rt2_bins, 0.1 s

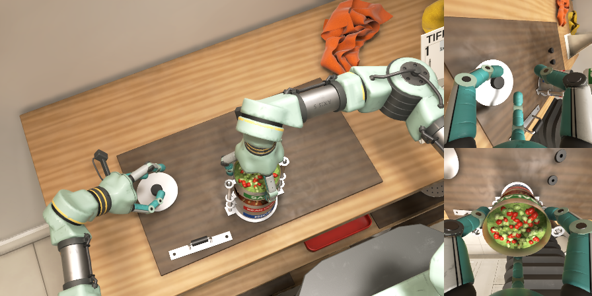R 438 100 180, 0 0 -100, -50 -87 0, 94, tips 0 -57 147, 47 26 147, -47 27 147. L 554 307 85, 25 -76 -59, 18 -56 81, 56, tips 0 38 147, 30 -18 146, -30 -17 146. Base. Camera 61 313 1205, 41 -15 -90, -39 -92 -3

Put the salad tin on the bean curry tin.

0 128 128 127 128 128 128 113 128 128 128 128 128 128 128 128 128 128 128 128 128 128 128 147 128 128 128 128 128 128 128 128 128 128 128 128
